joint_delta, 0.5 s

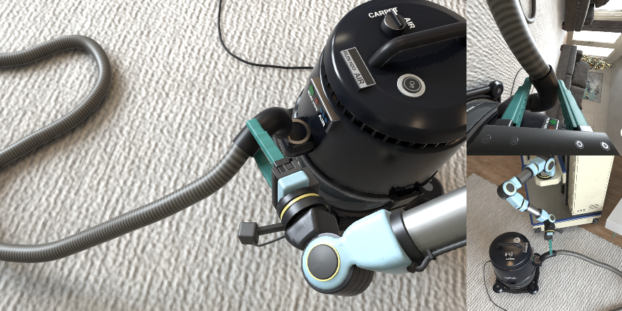R joints 50 79 47 125 -7 -74 40, 761 -199 317, 95 -13 -30, 30 -4 95, 46. Torso joints 158. Camera 527 8 896, 35 -25 -90, -51 -86 4

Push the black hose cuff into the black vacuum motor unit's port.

R511504502501495493512486
